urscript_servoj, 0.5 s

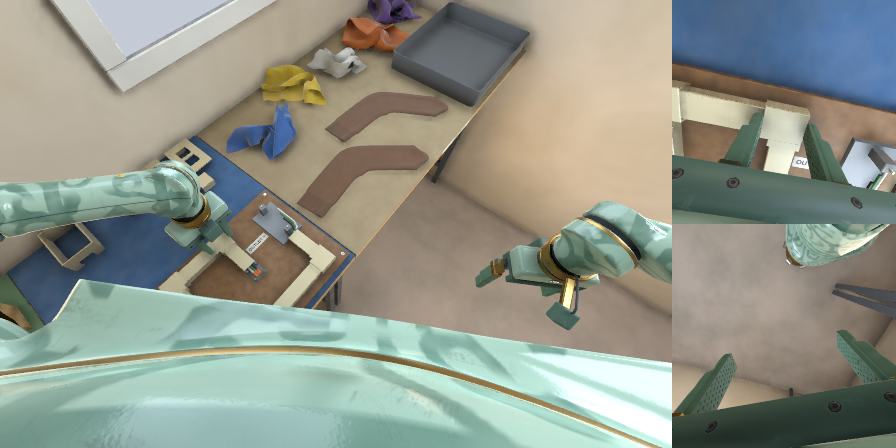R joints 58 71 -94 129 -146 83 -140, 277 -299 114, -1 0 -100, 0 100 0, 110. L joints 41 62 -79 111 76 -79 -45, 316 309 41, 0 -1 -100, 85 -52 0, 45. Torso joints 468. Base. Camera 92 9 645, 45 6 -89, 14 -99 0
servoj([1.0151, 1.2409, -1.6363, 2.2520, -2.5557, 1.4541, -2.4403]) # right
rq_move(0) # right
servoj([0.7148, 1.0888, -1.3812, 1.9378, 1.3325, -1.3701, -0.7941]) # left
rq_move(150) # left
set_torso([0.468])
set_base([0.000, 0.000, 0.0000])

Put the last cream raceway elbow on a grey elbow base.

servoj([1.0143, 1.2403, -1.6367, 2.2510, -2.5562, 1.4532, -2.4399]) # right
servoj([0.7203, 1.0899, -1.3809, 1.9388, 1.3500, -1.3797, -0.7962]) # left
rq_move(122) # left
set_base([0.000, 0.000, 0.0002])
